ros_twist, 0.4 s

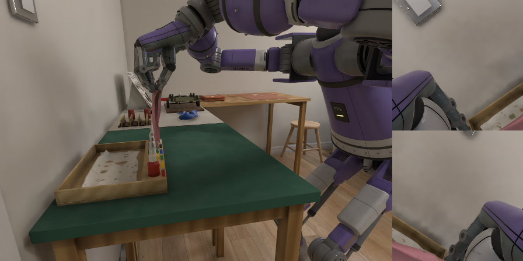R 621 -131 229, 22 -2 -98, 97 -11 22, 0, tips 16 30 124, 23 44 124, 6 43 124, -11 43 56. L 642 57 229, 21 -2 -98, -97 11 -21, 0, tips 16 -31 123, 22 -44 123, 6 -42 123, -10 -43 56. Base. Camera 677 544 259, -26 -93 -26, -96 28 -3

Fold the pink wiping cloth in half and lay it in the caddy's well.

right_twist: {linear: {x: 0.097, y: -0.007, z: -0.001}, angular: {x: -0.03, y: -0.26, z: 0.00}}
right_gripper: {position: 0.000}
right_thumb: {thumb_x: 0.000, thumb_y: 0.000, thumb_z: 0.000}
right_index: {index_x: 0.000, index_y: 0.000, index_z: 0.000}
right_middle: {middle_x: 0.000, middle_y: 0.000, middle_z: 0.000}
right_ring: {ring_x: 0.000, ring_y: 0.000, ring_z: 0.000}
left_twist: {linear: {x: 0.100, y: -0.006, z: -0.001}, angular: {x: -0.04, y: -0.26, z: 0.00}}
left_gripper: {position: 0.000}
left_thumb: {thumb_x: 0.000, thumb_y: 0.000, thumb_z: 0.000}
left_index: {index_x: 0.000, index_y: 0.000, index_z: 0.000}
left_middle: {middle_x: 0.000, middle_y: 0.000, middle_z: 0.000}
left_ring: {ring_x: 0.000, ring_y: 0.000, ring_z: 0.000}
cmd_vel: {linear: {x: 0.000, y: 0.000}, angular: {z: 0.000}}
